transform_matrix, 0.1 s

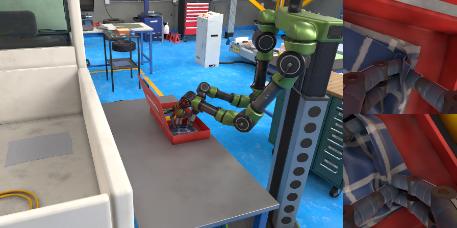R 481 -172 848, 31 4 -95, -12 -99 -9, 0, tips 0 -12 143, 12 -1 144, -12 -2 145. L 582 -137 849, 22 0 -98, 44 -89 10, 0, tips 0 12 144, 12 -4 146, -12 -3 145. Base. Camera 619 1443 1703, -1 -90 -44, -100 0 2
right matrix: 0.942 -0.116 0.315 0.481 -0.137 -0.990 0.045 -0.172 0.306 -0.085 -0.948 0.848; gripper: 0.000; thumb: 0.000 -0.012 0.143; index: 0.012 -0.001 0.144; middle: -0.012 -0.002 0.145
left matrix: 0.868 0.445 0.219 0.582 0.455 -0.891 0.005 -0.137 0.198 0.096 -0.976 0.849; gripper: 0.000; thumb: 0.000 0.012 0.144; index: 0.012 -0.004 0.146; middle: -0.012 -0.003 0.145
base: 0.000 0.000 0.000

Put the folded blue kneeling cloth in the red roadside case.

right matrix: 0.943 -0.116 0.313 0.481 -0.137 -0.990 0.045 -0.174 0.305 -0.085 -0.949 0.850; gripper: 0.019; thumb: 0.000 -0.026 0.145; index: 0.012 0.020 0.146; middle: -0.012 0.023 0.147
left matrix: 0.869 0.445 0.217 0.583 0.455 -0.891 0.008 -0.138 0.196 0.092 -0.976 0.850; gripper: 0.054; thumb: 0.000 0.044 0.146; index: 0.012 -0.046 0.147; middle: -0.012 -0.045 0.147
